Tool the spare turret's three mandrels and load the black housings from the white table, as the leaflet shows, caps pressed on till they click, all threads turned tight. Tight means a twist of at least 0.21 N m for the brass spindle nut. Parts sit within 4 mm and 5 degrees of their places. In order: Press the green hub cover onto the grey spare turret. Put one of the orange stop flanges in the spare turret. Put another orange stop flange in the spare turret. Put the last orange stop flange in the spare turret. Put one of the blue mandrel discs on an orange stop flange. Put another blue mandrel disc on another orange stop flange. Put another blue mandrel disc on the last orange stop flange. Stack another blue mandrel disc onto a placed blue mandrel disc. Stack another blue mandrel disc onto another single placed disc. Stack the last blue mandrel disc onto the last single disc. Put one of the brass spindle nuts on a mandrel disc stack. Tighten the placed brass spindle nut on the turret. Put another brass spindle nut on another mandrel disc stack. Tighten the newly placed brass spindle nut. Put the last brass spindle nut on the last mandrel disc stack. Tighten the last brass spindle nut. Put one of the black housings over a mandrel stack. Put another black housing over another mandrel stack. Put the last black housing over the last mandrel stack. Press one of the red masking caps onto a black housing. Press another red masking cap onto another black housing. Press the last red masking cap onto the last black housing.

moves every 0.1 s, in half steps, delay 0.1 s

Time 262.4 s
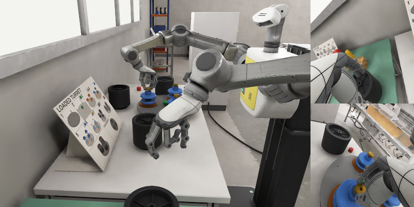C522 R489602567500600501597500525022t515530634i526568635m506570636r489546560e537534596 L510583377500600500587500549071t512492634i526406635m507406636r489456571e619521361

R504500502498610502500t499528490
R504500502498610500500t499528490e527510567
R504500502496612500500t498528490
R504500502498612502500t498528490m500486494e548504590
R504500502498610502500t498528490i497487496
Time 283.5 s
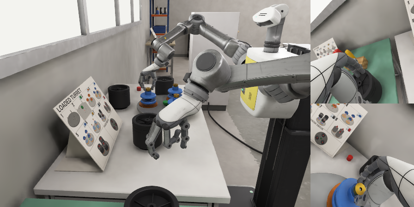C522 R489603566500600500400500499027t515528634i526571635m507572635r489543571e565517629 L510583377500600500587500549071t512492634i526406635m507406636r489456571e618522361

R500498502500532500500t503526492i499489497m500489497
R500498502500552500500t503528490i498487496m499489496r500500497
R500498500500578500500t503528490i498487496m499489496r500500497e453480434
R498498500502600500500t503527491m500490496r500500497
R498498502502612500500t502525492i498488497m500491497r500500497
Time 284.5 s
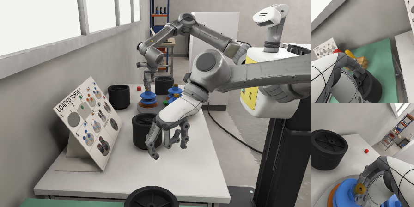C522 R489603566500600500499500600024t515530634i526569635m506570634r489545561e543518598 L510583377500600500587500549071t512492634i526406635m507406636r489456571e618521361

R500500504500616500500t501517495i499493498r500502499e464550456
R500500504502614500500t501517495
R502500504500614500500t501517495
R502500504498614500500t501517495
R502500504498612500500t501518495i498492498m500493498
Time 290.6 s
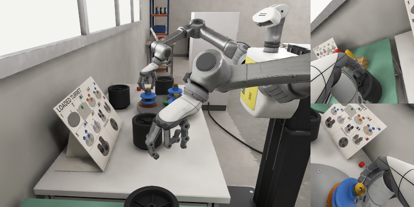C522 R489603566500600501409500458033t515526634i525575635m507576636r489544571e569524636 L510583377500600500587500549071t512492634i526406635m507406636r489456571e618522361

Rt500502500i500498500m500497500
Rt501506500i500495500m500493500
Rt501505500i500491500
Rt500499500i500495500m500494500
Rt500504499i500499499m500498499
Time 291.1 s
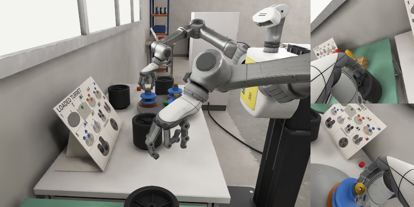C522 R489604567500600500409500458026t515528635i526571636m507570636r489544571e569524636 L510583377500600500587500549071t512492634i526406635m507406636r489456571e618522361

Rt502519495i499493497m500492496r500500499
Rt504533488i498486495m499486493r500500497
Rt504533488
R502498500500506500500t503527491i498488496m500488495r500500497
R502498500500528500500t502526491r500500497
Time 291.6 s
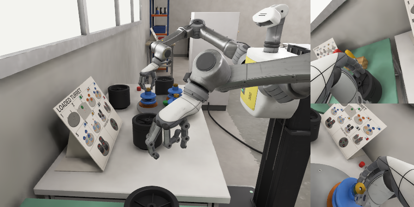C522 R489604567500600500409500458023t515531634i526570635m506569635r489544568e569524636 L510583377500600500587500549071t512492634i526406635m507406636r489456571e618522361

R502498498500552500500t502526491r500500497
R502498498500574500500t503529490i498486496m499487495r500501497
R502498498502590500500t504533487i497484495m499485493r500501497
R500498498502602502500t504537484i497483494m499483492r500501497
R500498500502610502500t504536485r500501497
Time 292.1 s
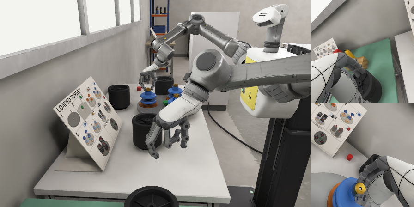C522 R489604567501600499401501516022t515531634i526570635m506569635r489545563e561515624 L510583377500600500587500549071t512492634i526406635m507406636r489456571e618522361

R498496500502612500500t504536485
R498498500502612500500t504537484i497483494r500501499
R498498502502612500500t504537484r500501499
R498498502502612500500t504537485m500484493e446520415
R498498502502612498500t504536485
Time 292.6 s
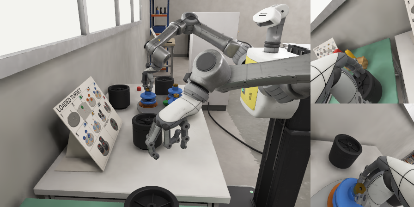C522 R489604566500600499460501592022t515530634i526569635m506568635r489546560e546516603 L510583377500600500587500549071t512492634i526406635m507406636r489456571e618522361

R498498504502612500500t504536485
R498498504502612500500t504535485i498484495
R498498504500612500500t504535486m499484493e468548462
R498498506500612500500t503535486
R500498506500612500500t503534487e481548489
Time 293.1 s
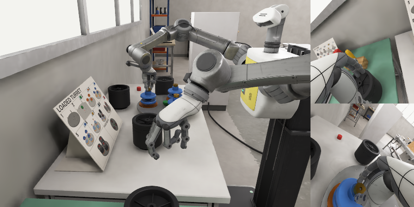C522 R489604566500600500556500583022t515531634i526570635m506569635r489546560e538527593 L510583377500600500587500549071t512492634i526406635m507406636r489456571e618522361

R500498506500612500500t503533487i497484495m500485493
R500498506500610502500t503532487
R502498506498612502500t503531487
R502498506498614502500t503531488i497484494
R504498508498612500500t503531487e523518565
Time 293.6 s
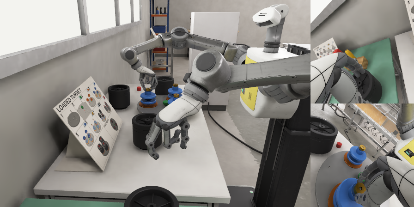C522 R489604566500600501600500497022t515531634i526570635m506569635r489546560e537537600 L510583377500600500587500549071t512492634i526406635m507406636r489456571e619521361

R504498506498612500500t503532487
R504498506498612502500t503533487i498483494m500484493
R504498506496614502500t503534486
R504498506496614502500t503534486i497483494
R504496504498610502500t503534486e568474579
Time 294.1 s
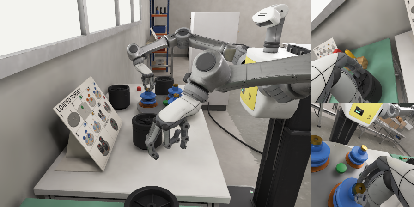C522 R489604566500600501551501414022t515531634i527570635m506569635r489546560e550536622 L510583377500600500587500549071t512492634i526406635m507406636r489456571e619521361

R504496504498592502500t503534486
R504496504496572502500t503534486
R504496502496542502500t503534486
Rt503534486
Rt503534486
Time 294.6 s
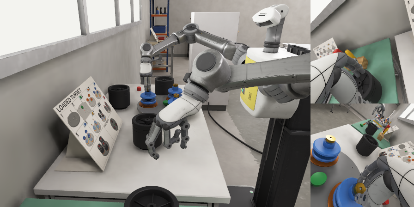C522 R489604566500600501491501400022t515531634i526570635m506569635r489546560e560531631 L510583377500600500587500549071t512492634i526406635m507406636r489456571e619521361

Rt503534486
R504496502t502528490i498486496m500487495
Rt500511497i499495498m500495498
Rt500499500i499500500m499500500
Ri500501500m500500499
Rm500500499
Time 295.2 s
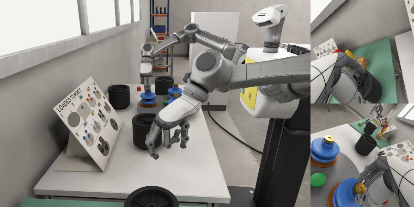C522 R489604566500600500491500400026t515529634i526571635m506571636r489546560e560531632 L510583377500600500587500549071t512492634i526406635m507406636r489456571e619521361

Rt500500499i500501500m500500499
Rt500498500i500502500m500502500
Rt499496500i500504500m500504500
R502498502500498500500
R502500502500480500500t500498500i500501500r500499503
R502500502500456500500r500499506
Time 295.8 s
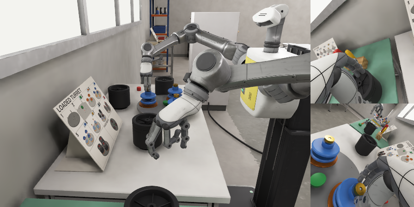C522 R489604567500600500496500400034t514525634i526576635m506575635r489546561e559531631 L511583377500600500587500549071t512492634i526406635m507406636r489456571e618522361

R500500500500426500500t500501500r500499507
R500500500502404500500r500499506e431524427
R502500500502392500500m501500500r500499505
R502498498502390498500r500499504
R504498500502390498500r500499502
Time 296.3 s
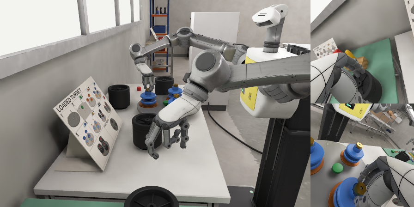C522 R489604567499600499571500430033t515526634i526575635m507575635r489544570e545537615 L510583377500600500587500549071t512492634i526406635m507406636r489456571e618521361

R504498500502390498500
R504498500504390500500
R502500500504390500500e472480419
R502500500504390500500
R502498500504388498500
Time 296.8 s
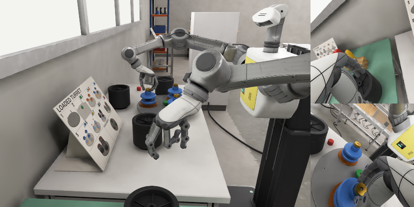C522 R489604567499600499598501521033t515526634i526575635m507575635r489543571e537534596 L510583377500600500587500549071t512492634i526406635m507406636r489456571e619521361

R504498502504390500500
R504496502502390500500
R502496502502390500500
R502498502502390500500
R502498502502390502500e527448517
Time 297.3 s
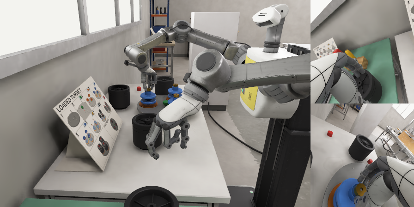C522 R489604567500600500536500593033t515526634i526575635m507575635r489543571e540523594 L510583377500600500587500549071t512492634i526406635m507406636r489456571e619521361

R502498500502390502500
R504496500500390500500
R504496502500392500500
R504498502500408502500
R502498502500430502500
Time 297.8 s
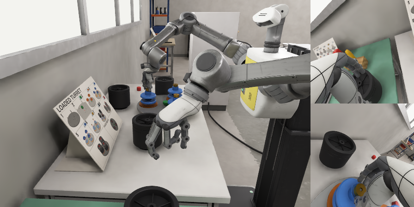C522 R489604567500600501445500584033t515526634i526575635m507575635r489543571e549514607 L510583377500600500587500549071t512492634i526406635m507406636r489456571e618521361

R502498500500460500500
hold
hold
R502498502498500502500
hold
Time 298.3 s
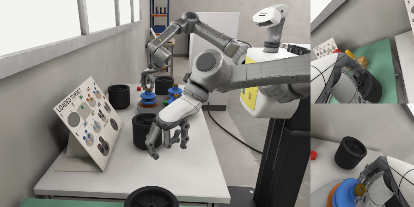C522 R489604566500600501431500573034t514526634i526575635m507575635r489543571e552513610 L510583377500600500587500549071t512492634i526406635m507406636r489456571e618522361

hold
Ri499499500m500499500
Rt501504500i499495500m500495500
Rt501508500i500492500m500492500
Rt500499500i500495500m500495500
hold
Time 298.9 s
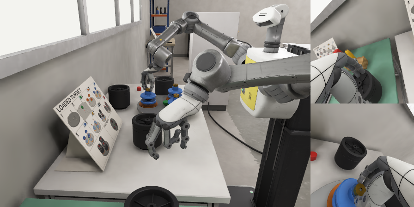C522 R489604566500600500431500573027t515527635i526570636m507570636r489543571e552513611 L510583377500600500587500549071t512492634i526406635m507406636r489456571e618522361

R502500502t501514496i499494498m499494497r500500499
Rt503529492i498487496m499488495r500500497
Rt504539485i497482493m499483492r500500497
Rt504537485r500500497
Rt504537485i497481493m499482492r500500497
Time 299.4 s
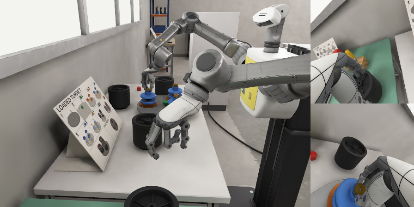C522 R489604566500600500431500573023t515529634i525569635m507569635r489543568e552513611 L510583377500600500587500549071t512492634i526406635m507406636r489456571e618522361

Rt504537485r500500497
Rt504537485r500500497
R502498502500502500500t504537485r500501497
R502498502500516500500t503537485m499483492r500501497
R502498502500532500500t503536485
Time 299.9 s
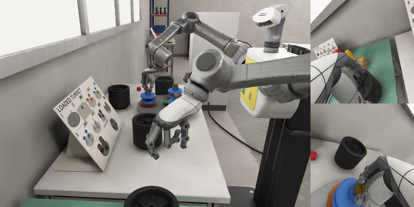C522 R489604567500600500434500575023t515529634i525568635m506568635r489544563e552513610 L510583377500600500587500549071t512492634i526406635m507406636r489456571e618522361

R502498502500540500500t503536486m500484493r500501498e478504465
R500498502500540500500t503536486
R502498502500540500500t503535486i497483494r500501499
R504500502500540500500t502535486r500502499
R504500502500526500500t502534487i498485494
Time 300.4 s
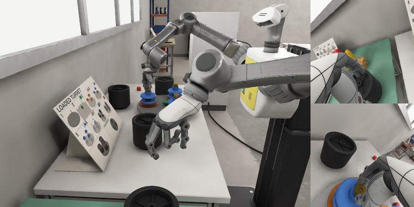C522 R489604566500600500464500593022t515529634i526567635m507569635r489546560e547515603 L510583377500600500587500549071t512492634i526406635m507406636r489456571e618521361

Rt502534487
Rt502533488i497485495
R502498502500502500500t502533487i496486495m499484493
Rt502533488
R502500502500504500500t502532488i497486495
R502498502500514500500t502532488
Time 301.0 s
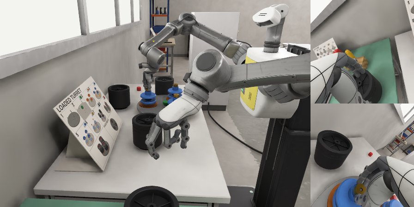C522 R489604566500600500468500595023t515529634i526567635m508569635r489547560e546515602 L510583377500600500587500549071t512492634i526406635m507406636r489456571e618521361

R504498502500528500500t502532488
R502500502500536500500t502532488m498484493
R502500502500536500500t502532488
R504498502500524500500t502532488
Rt502532488
